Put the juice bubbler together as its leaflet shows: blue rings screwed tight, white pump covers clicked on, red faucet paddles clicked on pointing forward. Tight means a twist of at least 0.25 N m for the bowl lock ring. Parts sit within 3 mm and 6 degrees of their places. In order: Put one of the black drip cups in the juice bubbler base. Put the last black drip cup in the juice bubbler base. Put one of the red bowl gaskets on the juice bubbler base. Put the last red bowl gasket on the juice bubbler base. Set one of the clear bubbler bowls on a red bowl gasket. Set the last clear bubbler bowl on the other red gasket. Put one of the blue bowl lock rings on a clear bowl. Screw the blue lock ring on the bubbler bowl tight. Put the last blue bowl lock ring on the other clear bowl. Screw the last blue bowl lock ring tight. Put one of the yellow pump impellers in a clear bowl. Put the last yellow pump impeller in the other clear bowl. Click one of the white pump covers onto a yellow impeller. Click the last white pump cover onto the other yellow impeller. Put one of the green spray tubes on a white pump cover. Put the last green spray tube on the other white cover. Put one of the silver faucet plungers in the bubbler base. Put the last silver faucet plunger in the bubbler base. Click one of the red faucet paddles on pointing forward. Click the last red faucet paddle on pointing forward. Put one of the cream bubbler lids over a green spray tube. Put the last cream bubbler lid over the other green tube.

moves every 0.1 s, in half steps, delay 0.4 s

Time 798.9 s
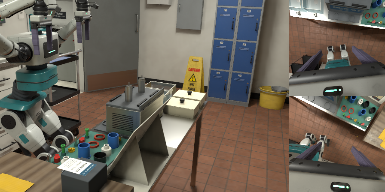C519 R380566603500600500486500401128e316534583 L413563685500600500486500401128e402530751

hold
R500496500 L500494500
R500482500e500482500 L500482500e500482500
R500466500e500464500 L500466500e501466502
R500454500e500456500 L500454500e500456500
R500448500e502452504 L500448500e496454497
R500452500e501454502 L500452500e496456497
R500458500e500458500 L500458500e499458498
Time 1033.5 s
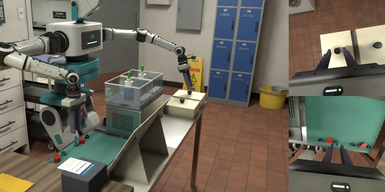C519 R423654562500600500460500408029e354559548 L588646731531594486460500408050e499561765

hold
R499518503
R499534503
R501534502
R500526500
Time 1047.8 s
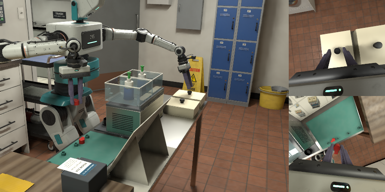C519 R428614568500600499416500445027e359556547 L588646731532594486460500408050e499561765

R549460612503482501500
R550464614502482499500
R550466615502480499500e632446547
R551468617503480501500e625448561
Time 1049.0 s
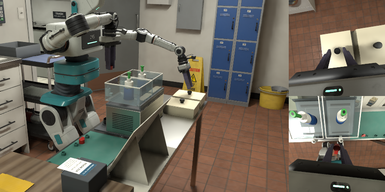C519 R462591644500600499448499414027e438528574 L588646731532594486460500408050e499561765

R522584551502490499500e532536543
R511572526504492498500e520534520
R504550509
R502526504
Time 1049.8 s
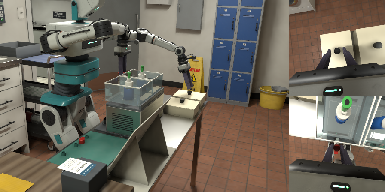C519 R473612669501600500462500408027e454537596 L588646731532594486460500408050e499561765

hold
hold
hold
R500502500498498501500
R500504500
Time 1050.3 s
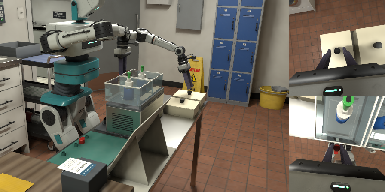C519 R473613669501600500462500408027e454537596 L588646731531594486460500408050e499561765

R500508500
R500508500
R498508501
R498508501
R500510500
R500510500
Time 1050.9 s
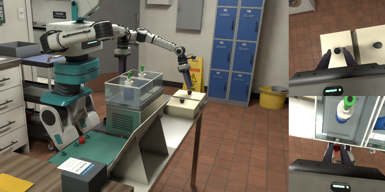C519 R473614669500600499463499407027e454538597 L588646731531594486460500408050e499561765

R500508500
R500508500
R500510500
hold
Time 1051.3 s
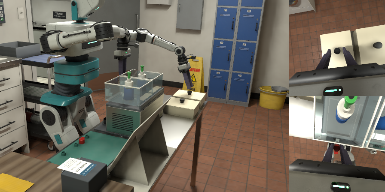C519 R473616669500600499463500407027e455539597 L588646731531594486460500408050e499561765

R500506500
hold
hold
R500502500
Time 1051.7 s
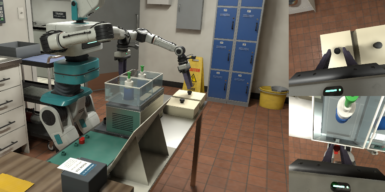C519 R473617669500600499463500407027e455539597 L588646731532594486460500408050e499561765

R498498501
hold
hold
hold
R500500500501500502514
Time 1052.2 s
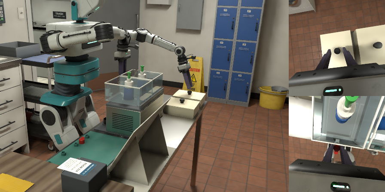C519 R473617669500600499463500407027e455539597 L588646731531594486460500408050e499561765

R500500500501500502513
R500502500500500500500
hold
hold
R500500500
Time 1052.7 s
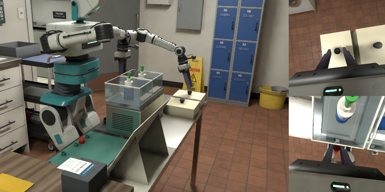C519 R473617669500600500463500407027e455540597 L588646731532594486460500408050e499561765

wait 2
R500472500
R497446497500504500500
R484436483500510500500
R469442463500516500500e472462462
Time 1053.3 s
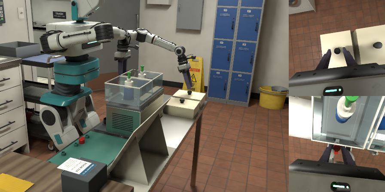C519 R473618669500600500463500407040e455540597 L588646731531594486460500408050e499561765

R447466438500522500500e460472434
R429494418500526500500e449486413
R426512401501530502500e436498404
R432520394499532503500
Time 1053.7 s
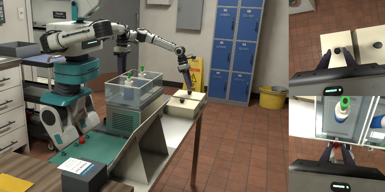C519 R469605665500600500456500410040e451533592 L588646731531594486460500408050e499561765

R441524390499534503500
R447524388499534503500
R451524384499536503500
R455524382498536501500
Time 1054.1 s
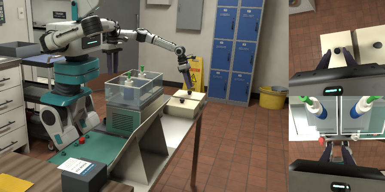C519 R456605647501600501440501420040e437532571 L588646731531594486460500408050e499561765

R458526379498536501500e356538434
R461526380499536503500
R463530381499536503500
R464540383496536502500
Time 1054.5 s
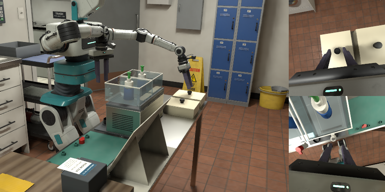C519 R445610623501600501421501439040e412539551 L588646731531594486460500408050e499561765

R466554388496534502500
R470568395498534501500
R473586409498534501500
R477600427496532502500
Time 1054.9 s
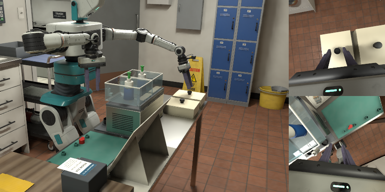C519 R435618594501600501406501466040e379550543 L588646731531594486460500408050e499561765

R484606448496528502500
R490602467498522501500
R495578483497516499500
R497550493497510499500
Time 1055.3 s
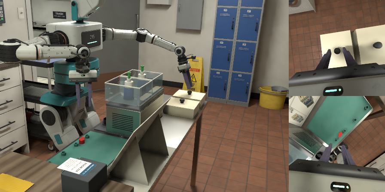C519 R430636575500600501400500490040e361558546 L588646731532594486460500408050e499561765

R499526498
R500512500500502500500
hold
hold
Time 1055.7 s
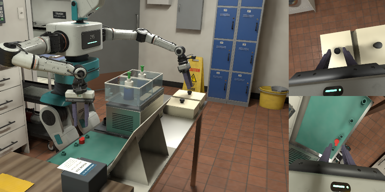C519 R428653570500600500400500503040e362560546 L588646731531594486460500408050e499561765

hold
R500522500500502500500
R500544500499504498500
R500560500499504498500e529504492
